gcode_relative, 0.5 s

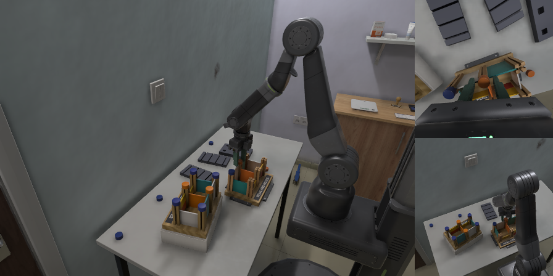R 433 -75 121, 0 0 -100, -27 -96 0, 41. Base. Camera 121 838 747, 41 -78 -47, -89 -46 1

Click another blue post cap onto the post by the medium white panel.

G91 G1 X13.0 Y-12.3 Z26.5
